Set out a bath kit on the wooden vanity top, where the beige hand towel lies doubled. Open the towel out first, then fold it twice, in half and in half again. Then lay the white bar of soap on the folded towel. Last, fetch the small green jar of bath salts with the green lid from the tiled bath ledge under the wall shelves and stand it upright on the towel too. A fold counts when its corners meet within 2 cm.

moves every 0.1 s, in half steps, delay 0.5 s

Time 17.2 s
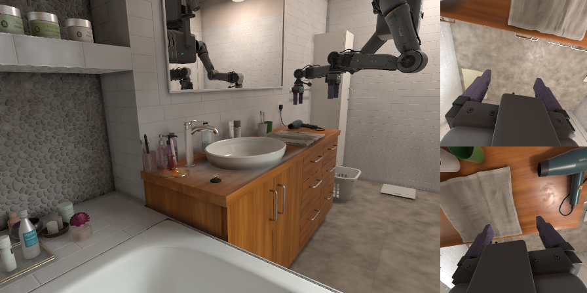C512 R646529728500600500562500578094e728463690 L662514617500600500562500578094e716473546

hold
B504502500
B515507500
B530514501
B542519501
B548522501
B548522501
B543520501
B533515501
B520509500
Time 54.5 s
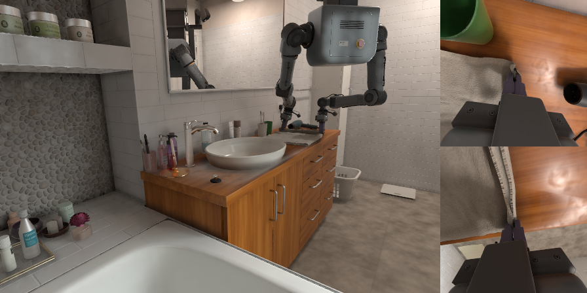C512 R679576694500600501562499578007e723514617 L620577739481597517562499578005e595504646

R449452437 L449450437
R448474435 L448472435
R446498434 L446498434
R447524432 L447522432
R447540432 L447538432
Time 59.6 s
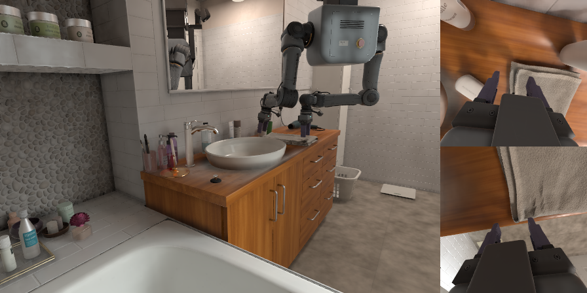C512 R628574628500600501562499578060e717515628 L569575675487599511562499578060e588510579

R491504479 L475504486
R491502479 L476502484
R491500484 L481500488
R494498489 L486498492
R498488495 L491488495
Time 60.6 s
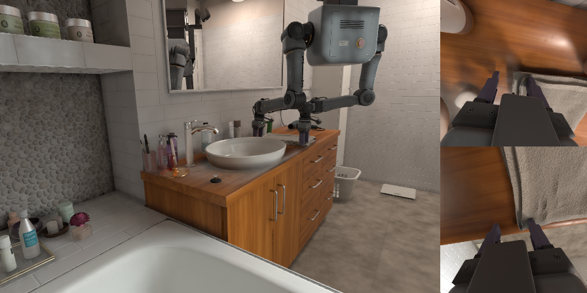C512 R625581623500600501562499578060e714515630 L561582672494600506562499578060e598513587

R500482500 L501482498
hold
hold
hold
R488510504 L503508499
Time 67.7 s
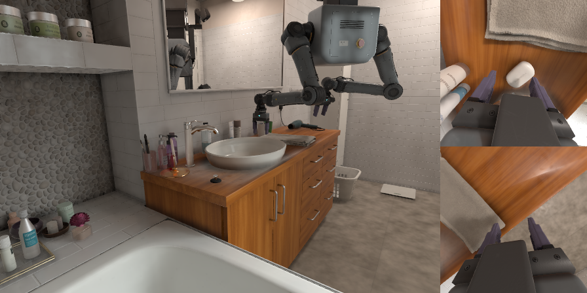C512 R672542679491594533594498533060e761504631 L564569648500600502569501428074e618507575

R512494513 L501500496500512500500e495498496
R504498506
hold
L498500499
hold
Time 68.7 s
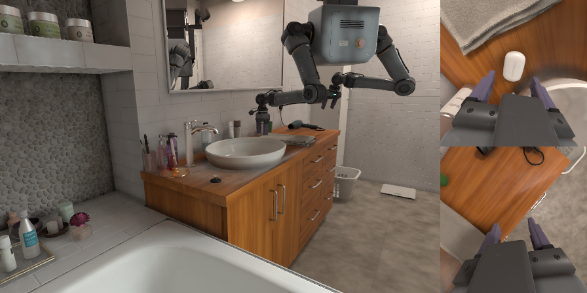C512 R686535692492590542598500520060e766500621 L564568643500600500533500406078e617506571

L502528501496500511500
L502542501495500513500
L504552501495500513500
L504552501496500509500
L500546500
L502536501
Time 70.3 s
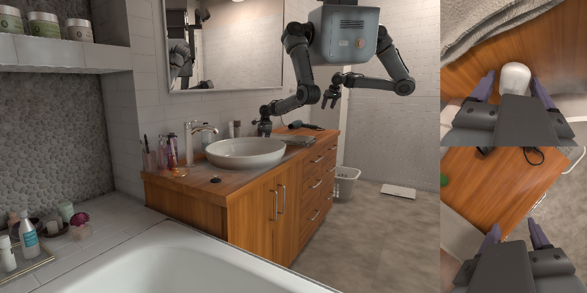C512 R686535692492590542598499520060e766500621 L565586643489599495533499406078e608506568

hold
L500500500500500500495
hold
L500500500500500500495
hold
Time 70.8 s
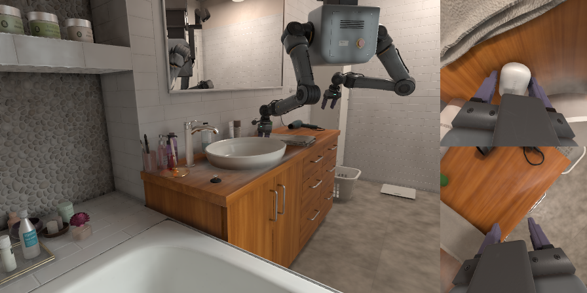C512 R686535692492590542598500520060e766500621 L565586643489599495533499406063e608506568

L500500500500500500495
hold
L500500500502500501495
L500500500502500501504
hold
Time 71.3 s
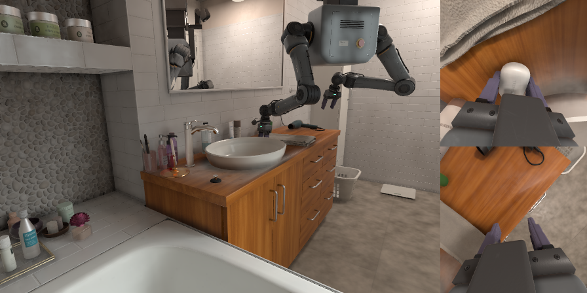C512 R686535692492590542598500520060e766500621 L565586643489599495533499406055e608506568

hold
L500488500
L500474500
L498454499
L501440503498498499500
L513442516498494499500
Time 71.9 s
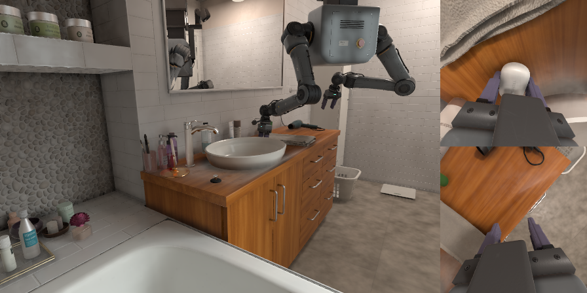C512 R686535692492590542598500520060e766500621 L565586643489599496533500406054e609506568

L526452534500488500500
L544470553500478500500
L558488567500472500500
L563496576500468500500
L566496579501466498500
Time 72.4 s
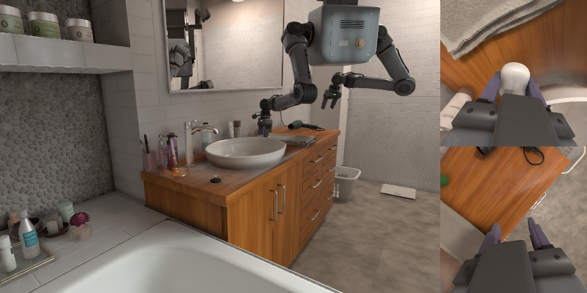C512 R686535692492591542598500520060e766500621 L566574644489599495535500406054e599504563

L567498582501466498500
L568498580501468498500
L562502573501470498500
L552508561500474500500
L534520541500482500500
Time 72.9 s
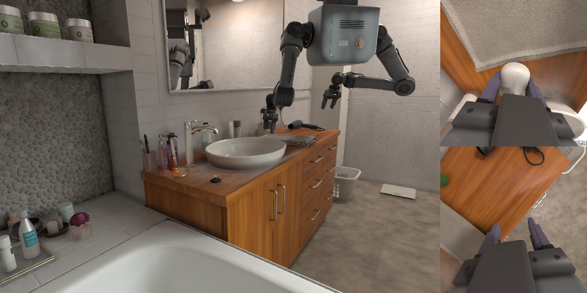C512 R686535692492590542598500520060e766500621 L581569662490599493559500419054e579509579

L517532522500490500500
L508540507
L504540501
L500530500
L500518500500500500522
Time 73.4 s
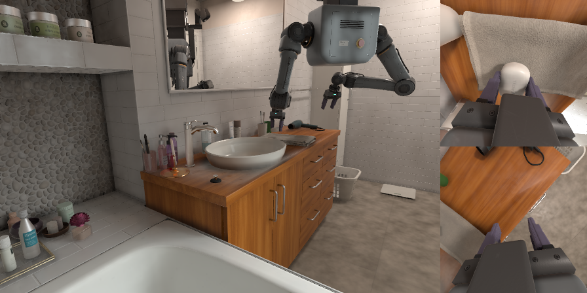C512 R686535692492590542598499520060e766500621 L596572680492599490577500437054e582513600

L498508499
hold
L500500500
hold
hold
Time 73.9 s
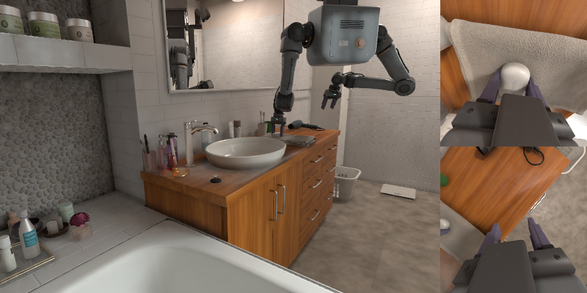C512 R686535692492590542598499520060e766500621 L597581681492599490579500438054e588514601

hold
hold
hold
L499500502
Le504500489
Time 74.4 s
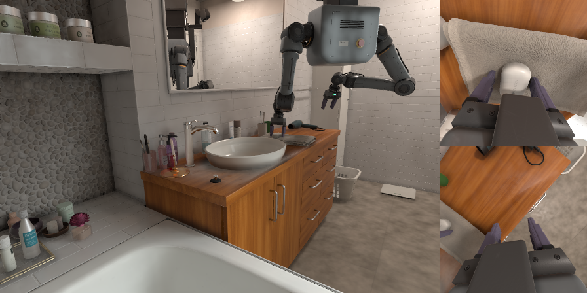C512 R686535692492590542598500520060e766500621 L597581681492599490579500438076e589514601

hold
hold
Le508500486
hold
L499500497
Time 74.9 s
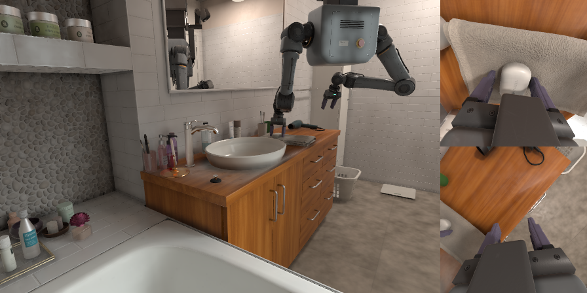C512 R686535692492590542598499520060e766500621 L597581681492599490579500438076e589514600

Le512500492
hold
L501494498
L500478500
L502460501503500499500
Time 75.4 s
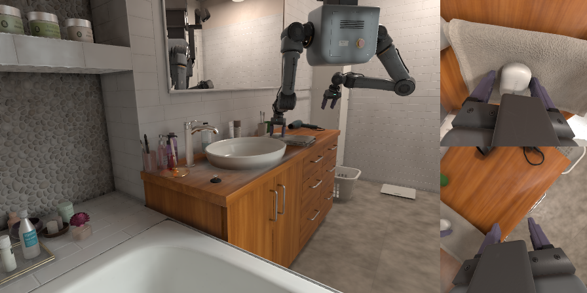C512 R686535692492591542598500520060e766500621 L597581681492599490579500438076e590514598

L506438500505498498500e521500485
L516428498509496493500e531500476
L532436495518490488500e536496458
L548450493528484483500
L557460492534482479500
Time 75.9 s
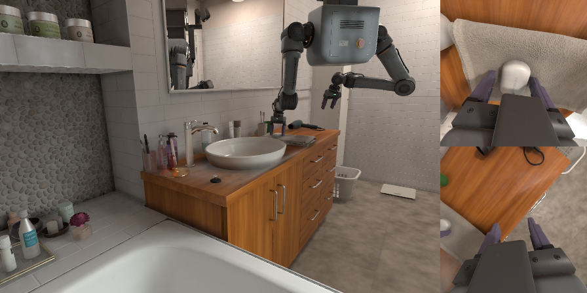C512 R686535692492590542598500520060e766500621 L597576681493599491579500438076e592514596

L559464491537480478500
L557464492537480478500
L547468495533484481500
L534476496525488486500
L522486498514492491500
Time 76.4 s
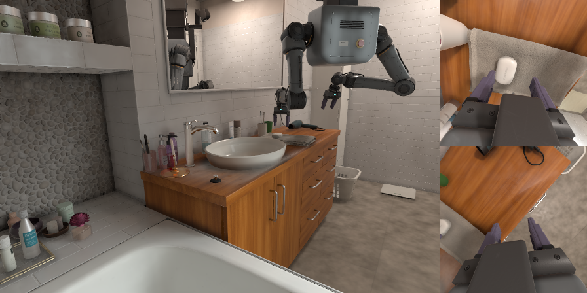C512 R686535692492591542598500520060e766500621 L609559679507599515586501449076e603512583

L509494499506496496500e507492488
hold
hold
hold
hold
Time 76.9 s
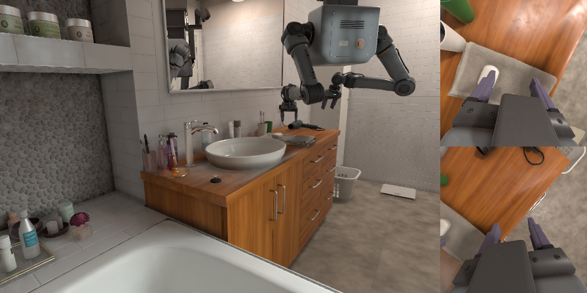C512 R686535692492591542598500520060e766500621 L618553678517591538592500460076e616504567

E501500
E513499
E539496
E572493
E603490
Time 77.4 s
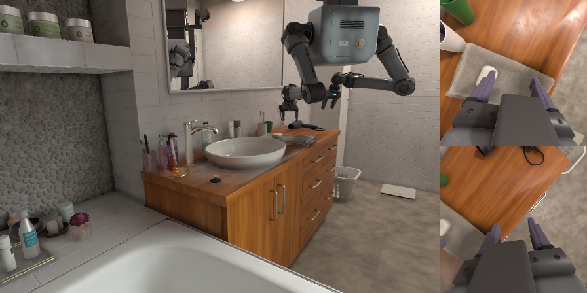C512 R686535692492590542598500520060e766500621 L618553678517591538592499460076e615504566

E624488
E631488
E623488
E599490
E565494
hold
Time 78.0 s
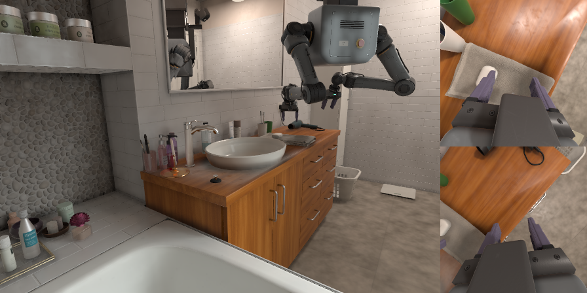C512 R686535692492590542598500520060e766500621 L618553678517591538592499460076e615504567

hold
hold
hold
hold
hold
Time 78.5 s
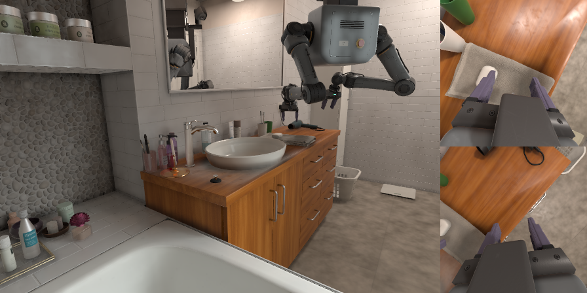C512 R686535692492590542598500520060e766500621 L618553678517591538592499460076e615504567

hold
B499501500
B496503500
B492507500
B488511500
B485515500
B482518500
B478521500
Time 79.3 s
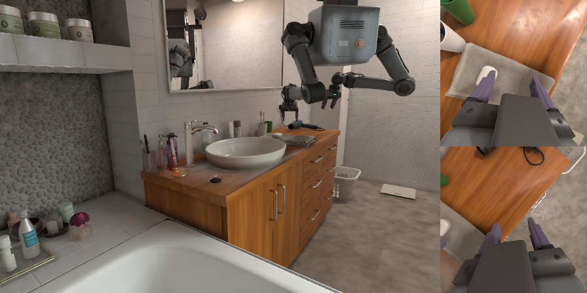C512 R686535692492590542598499520060e765500620 L618553678517591538592499460076e614504566

B475524500
B472527501
B468530501
B465533500
B463535500
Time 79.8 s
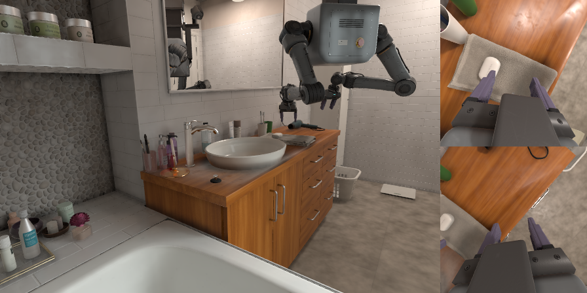C512 R679535681492590542598499520060e759500609 L611553667517591538592500460076e608504555

B461538500
B458540500
B456542500
B454544500
B453546500
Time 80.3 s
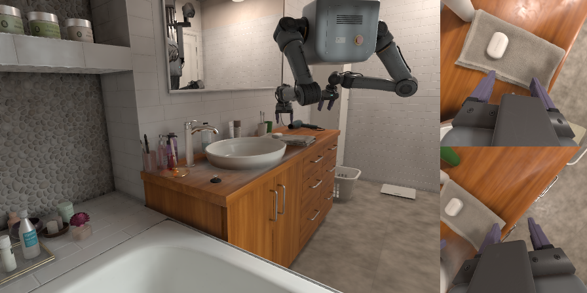C512 R666535660492591542598500520060e745500589 L598553646517591538592499460076e594504534

B451547500
B449548501
B448549501
B448550500
B448551500
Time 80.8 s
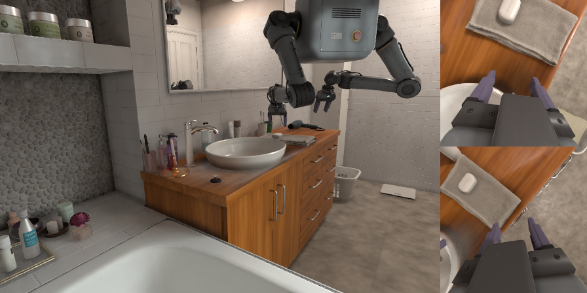C512 R650535634492591542598499520060e727500560 L582553620517591538592499460076e576504505

B447551500
B447550500
B447550500
B448550500
B448550500
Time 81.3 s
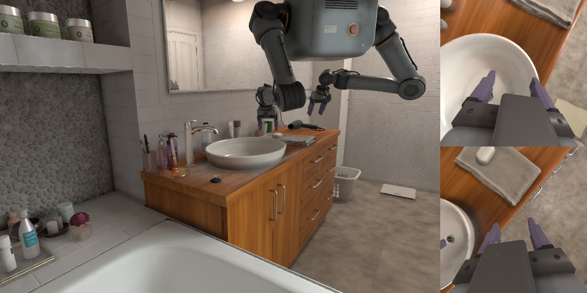C512 R628535601492591542598500520060e706500526 L561553587517591538592499461076e555504472

B449549501
B450547501
B452546500
B454544500
L501500502 B456542500
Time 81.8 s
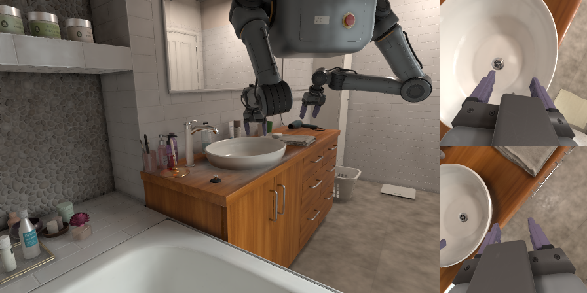C512 R604535564492590542598500520060e684500492 L537553549517591538592499461076e533504438

B458541500
B460539500
B462536500
B465533500
B468530500
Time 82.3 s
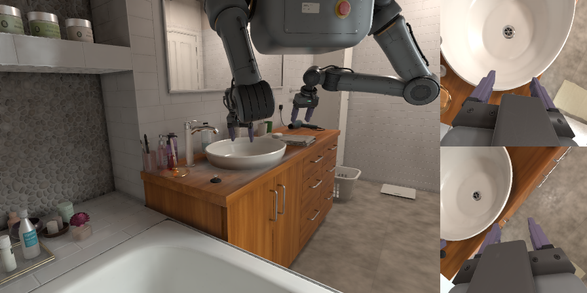C512 R585535533492591542598500521060e665500462 L517553518517591538592500461076e514504407

B471528500
B474525501
B477521501
B481518500
B485515500
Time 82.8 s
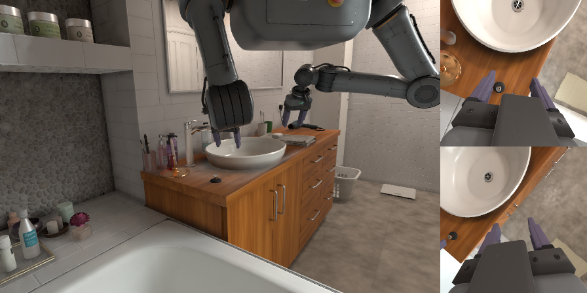C512 R571535511492591542598500521060e650500438 L504553496517591538592499461076e499504383

B488512500
B491508500
B495505500
hold
hold
